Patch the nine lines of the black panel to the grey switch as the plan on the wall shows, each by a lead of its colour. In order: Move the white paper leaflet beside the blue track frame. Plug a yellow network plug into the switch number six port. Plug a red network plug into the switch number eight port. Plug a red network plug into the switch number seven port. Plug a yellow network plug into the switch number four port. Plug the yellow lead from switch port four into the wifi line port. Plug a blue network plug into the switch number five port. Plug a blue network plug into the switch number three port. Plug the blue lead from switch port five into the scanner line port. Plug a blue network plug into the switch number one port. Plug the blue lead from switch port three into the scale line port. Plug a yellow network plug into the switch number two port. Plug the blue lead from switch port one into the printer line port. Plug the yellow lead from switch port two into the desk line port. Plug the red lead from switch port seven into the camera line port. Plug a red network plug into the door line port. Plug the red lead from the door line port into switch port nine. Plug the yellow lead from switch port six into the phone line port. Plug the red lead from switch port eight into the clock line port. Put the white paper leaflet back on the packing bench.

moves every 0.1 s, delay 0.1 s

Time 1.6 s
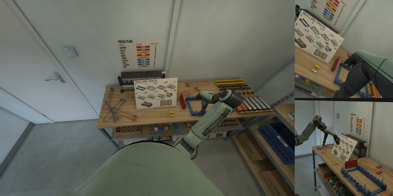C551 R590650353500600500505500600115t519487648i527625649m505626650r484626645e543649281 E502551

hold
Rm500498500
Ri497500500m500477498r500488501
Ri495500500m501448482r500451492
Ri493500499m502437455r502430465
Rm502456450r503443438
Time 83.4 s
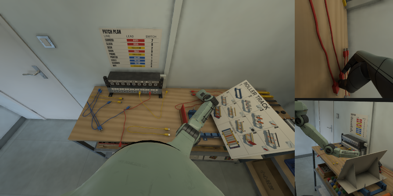C551 R630688399563572529459500591010t519536649i521577650m508552589r487548580e550636296 E502551

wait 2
R500502500
R500503500t500502500i500499500
Rt500505500i500496500
hold
Rt500504500i501496500
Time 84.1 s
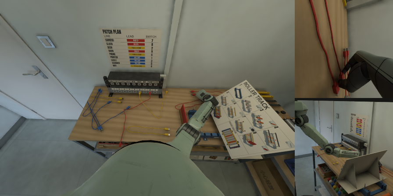C551 R630689400563572529458500591008t520538649i521576650m508552589r487548580e550636296 E502551

R500503499t500504500i501495500
Rt500504500i501494500
Rt500500499i500497500
Rt501511496i502487495m500500498r500500498
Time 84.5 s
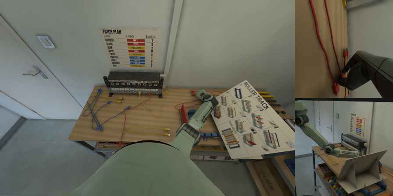C551 R630688400563572529458500591003t520542649i521575651m508552589r487548580e550636296 E502551

Rt502522491i504476490m500500496r500500496
Rt504530488i506469486
Rm500500496r500500496
Rm500500496r500500497
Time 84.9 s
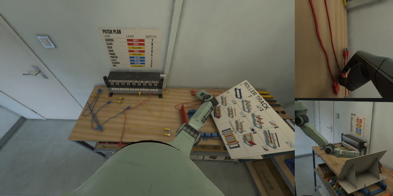C551 R630689400563572529458500591000t519543648i521572650m508552586r487548576e550636296 E502551

R500502499m500500496r500500497
R500497499m500500496r500501497
R500490499
R500477500t505526489i505474489m500500496r500501497
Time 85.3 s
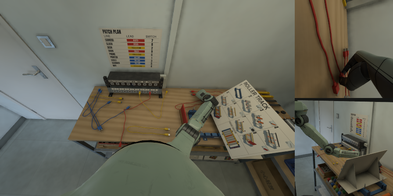C551 R629688399563572529458500591000t519543648i521572650m508553581r487549572e549636296 E502551

R500470500t504519493i503481493r500501497
R500472500t503512497i500487496m500500497r500501497
R500478500t505511497m500501498r500501498
R500488501i501487496r500501498
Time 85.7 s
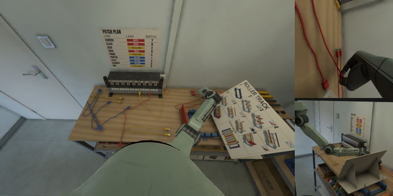C551 R629677399563572529458500591000t518543648i522572650m508553577r486550569e549636295 E502551

Rt504514496m500501499r500501499
R500500500
hold
R499499500
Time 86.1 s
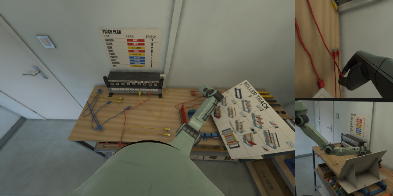C551 R629674399563572529459500591002t520542649i521572650m508554575r486551567e549636296 E502551

R493493500500498500500
R484488500500495500500
R470490499500492500500
R458494498500489499500t502515495i502486495
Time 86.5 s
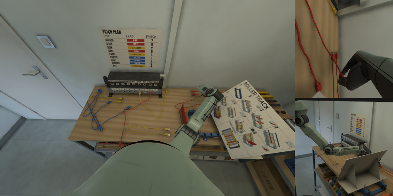C551 R624671399562572532454500589002t520542649i521572650m508554575r486552567e548637295 E502551

R451498497501487499500t503518493i503483494
R450500497501486499500t503521492i503480493
R449500496500487500500t504524491i504477491
R449499495500488500500t504527489i505474489
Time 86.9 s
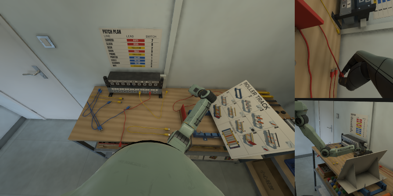C551 R603670399556570544438500578001t520543648i521572650m508554575r486552567e539646290 E502551

R449499495500488500500t505530487i506472487
R449499495500488501500
R449498495500487501500t506529488
R450499494500487501500
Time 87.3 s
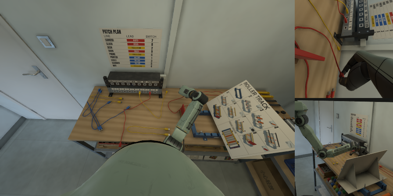C551 R580669397547570554425500566000t519543648i521572650m508554575r486552567e530653285 E502551

R450499494500488501500
R450499494500488500500
R449499495500487500500
R449499494500487501500
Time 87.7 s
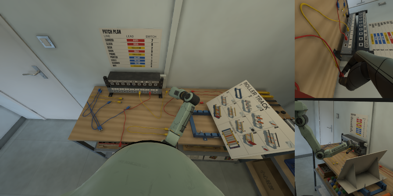C551 R557668395537570562414500551000t519543648i521571650m508554575r486552567e523657281 E502551

R450499494500488501500
R450500495500488500500
R450500497500487500500
R450499498500488501500
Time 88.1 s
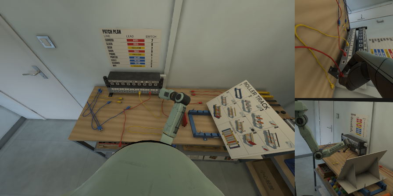C551 R534668393525570568406501534000t519543648i521571650m508554575r486552567e516660278 E502551

R450498499500488501500
R450498501500487501500t506526489i505475490
R450498502500486500500t505524491i504478492
R451500504500487500500t505527489i504475490
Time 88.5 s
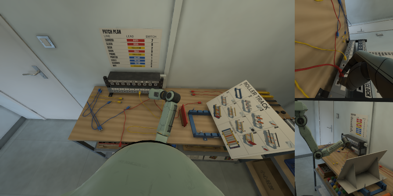C551 R511667393511570571401500516000t520543648i523572650m508554575r486552567e511661278 E502551

R457506506500488501500t506529487i503471487
R465511506500490501500t506529488i506472488
R478514506500493500500
R490515506
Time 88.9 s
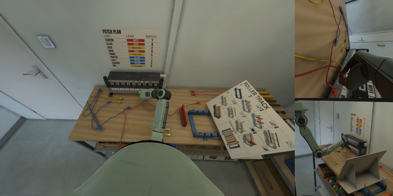C551 R493670395500570572400500499000t520543648i521572650m508554575r486552567e507660281 E502551

R497510504t506526489i505474489
Rt504519493i503481493
Rt504512496i502488496m500501499r500501499
Rr500501500
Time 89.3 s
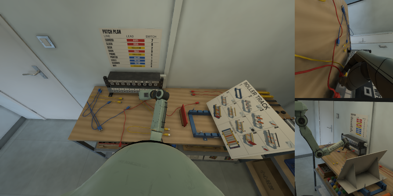C551 R492674397499570572400501498001t520543648i521572650m508554575r486552567e506660281 E502551

Rm500500501
hold
hold
hold
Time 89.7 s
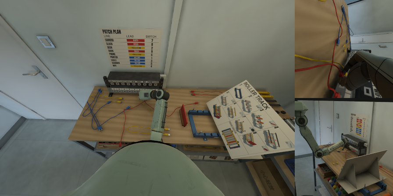C551 R492674397499570572400500498002t521543648i521572650m508554576r486553567e506660281 E502551

hold
R500500501
R502502506500498501500
R503503511500497502500t501513496r500499500
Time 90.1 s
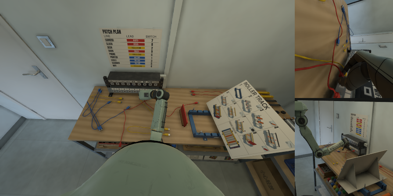C551 R492674397498570572400500497002t521543648i521572650m508554576r486553567e506660282 E502551

R502503511
R501501508
R500500506
R500500506500499500500
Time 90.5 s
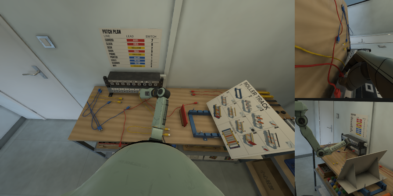C551 R493675402496570572400499495002t521542648i521572650m508554576r486552567e507658285 E502551

R500500507499498500500
R501500507499498501500
R501500505t502515495i502486495
R500501503500499500500t502518494i503483494
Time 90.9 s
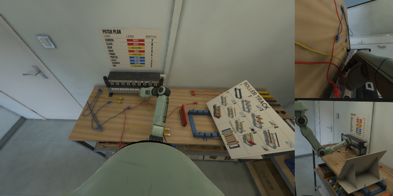C551 R493675404493570571400498493002t521543648i521572650m508554576r486552567e508656289 E502551

R500501503t501521493i503480493
Rt502524491i504477491
Rt503530487i506470487
R501501506500494500500t504538481i508462481
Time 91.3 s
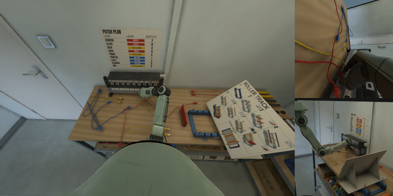C551 R493675404493570571400498492001t522543648i521572650m508554576r486552567e508656290 E502551

R503501508500488500500t504539480i508461480
R503501509500487500500
R502500510501487500500t503538481
R501501511501489500500
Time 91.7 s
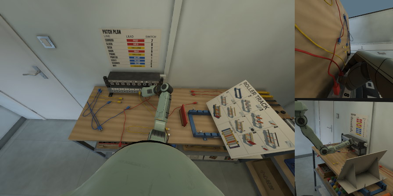C551 R493675406481570569403498476000t523545647i521573650m508554576r486552567e511652296 E502551

R501502511500491500500
R500502511
R499502510i508458479
R498502509501500500500
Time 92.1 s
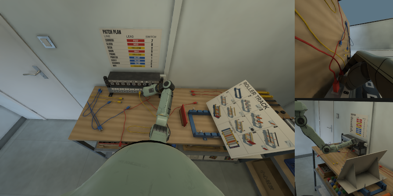C551 R494675407474571566406498466000t524547647i521574650m508554576r486552567e514648302 E502551

hold
R498502508t500527488i506467486
R499502504t500509497i502488497
R500501501t500499500i501500500
R500501500i501500500
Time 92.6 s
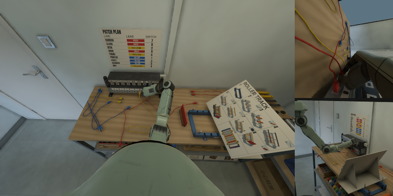C551 R494674406474570566406498465000t525546647i521576651m508554576r486552567e514648302 E502551

R499502499t500499500i500500499
hold
R499501498t500499500i500501500
R497501491
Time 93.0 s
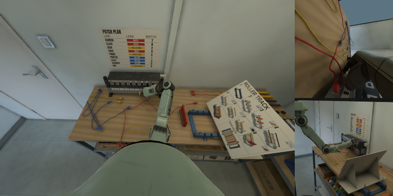C551 R494675405474570567406498466003t524544647i521577650m508554576r486552567e514648300 E502551

R496502485t500500499i499501500
R496502484i499499500
R497501487i500498500
R498500494
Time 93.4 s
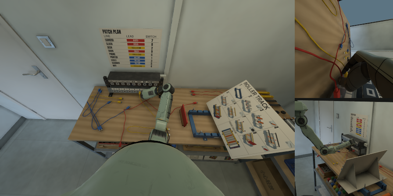C551 R493675400474570567406498466004t524543646i520578651m508554576r486552567e512652296 E502551

Rt498497501m500501504r500498505
Rt497495502m500498508r500497508
R500500500t495495502i500494499m500498513r500498512
Rt497500501i501493499r500499508
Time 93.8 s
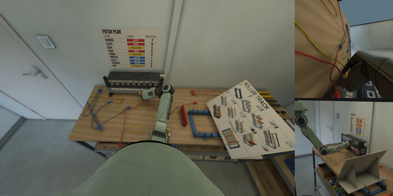C551 R492675399474570567406498466005t522540648i521576651m508553582r487549573e512653294 E502551

Rt498502501i500494500
Rt499504500i500496500
Rt500504500i501495500
Rt500505500i501494500
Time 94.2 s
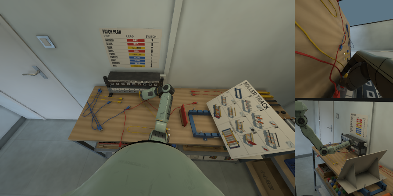C551 R492675399474570567406498466000t520541649i522568650m508552590r487548580e512653294 E502551

Ri501495500
Rt499500500i501494499
R501501505i501493498
R502500513t500503499i500497499
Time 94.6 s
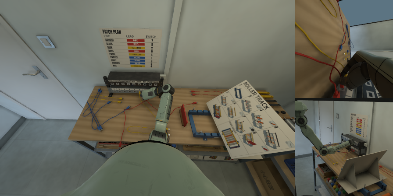C551 R492675399474570566406498466000t520543649i523564651m508552590r487548580e512653294 E502551

R503499517t500509498i501492498m500500499r500500499
R502500519m500500497r500500498
R501502518t495505498i502487496r500500497
R500503517t492504499i502484495m500500497
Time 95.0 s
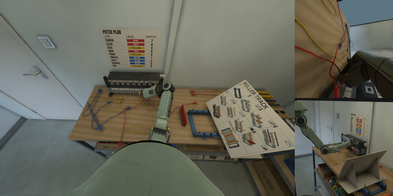C551 R493675403474571566406497465000t528551647i522569652m508552588r487548578e513650299 E502551

R500503517t492504499i502483495m500500498r500501498
Rt493506498i503482494m500500498r500501498
hold
Rt492507498i503479493m500500499
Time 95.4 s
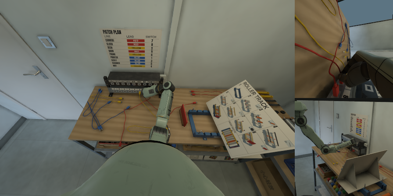C551 R494674404473571566406497465000t529552647i522570652m508552585r487549575e514649301 E502551

Rt492507497i503477492m500500499r500500499
Rt492508497i503476492
Rt493509497i504475492m500500499r500500499
R498505508t493507497i504478492
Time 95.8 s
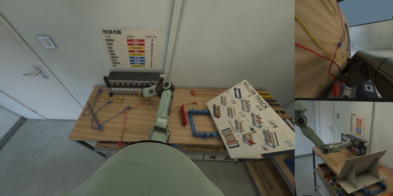C551 R494674404473571566406497465000t528552647i521570652m508552584r487549574e514649301 E502551

R496505499t492499500i502488496m500500502r500499502
R495506496t491490501i500501498m500500505r500499505
R497505496t492489501i500506498m500500506r500499505
R498500496t493495501i500501499
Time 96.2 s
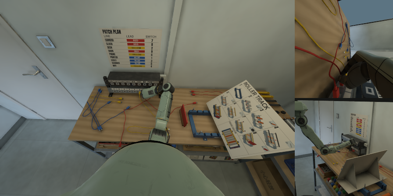C551 R493675401474570566406498466000t524546647i521569650m508552587r487548578e513651297 E502551

R500492494t495493501i500503500
R502487489499501499500t496492501i499505501
R504484484498502499500t499491500i499507500
R506485481496504499500t501499500i499502500
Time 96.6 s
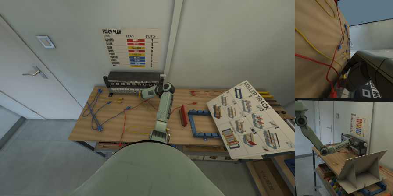C551 R493671397476571566406499467008t518536649i521574650m508552590r487548579e512652294 E502551

R509489482495508498500t502499500i500503500
R511492479493511496500t501497500i499505500
R514490473491512495500t501496500
R514489470490513496500
